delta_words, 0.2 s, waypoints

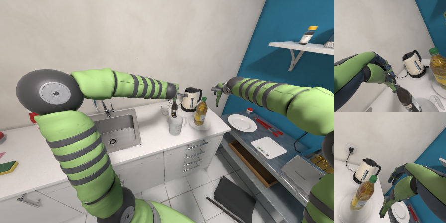R 327 391 632, 8 94 32, 18 -33 93, 78, tips 15 -5 144, 23 88 143, 6 87 144. L 51 398 656, 7 90 44, -16 45 -88, 22, tips 15 -25 147, 22 -62 144, 5 -62 144. Camera 736, 0 62 79, 100 0 0

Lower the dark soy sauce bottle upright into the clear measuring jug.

R open 1t500500500i500500500m500499500 L right 14 up 1 near 7 cw 1 close 15t504465496i497525489m500515493
